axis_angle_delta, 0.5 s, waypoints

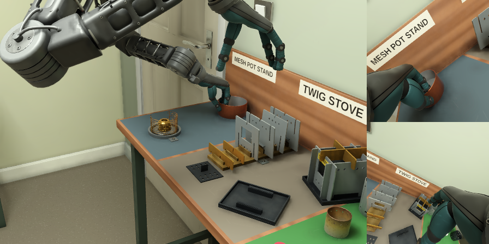R 301 -465 325, 0 0 -100, 100 0 0, 96, tips 15 -12 123, 21 106 124, 4 106 125, -13 107 122. L 396 -18 36, 18 4 -98, -96 -19 -19, 0, tips 16 -42 124, 22 -55 126, 5 -54 125, -12 -61 121. Base. Camera -13 -1239 571, 20 89 -42, 98 -22 0

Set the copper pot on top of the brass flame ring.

left position: -0.5 -0.3 4.1; rotation: -0.53 -0.84 0.07 0.1; thumb: 0.1 -2.4 -1.1; index: -0.2 1.6 -0.7; middle: 0.0 0.7 -0.3; ring: 0.0 0.2 -0.1
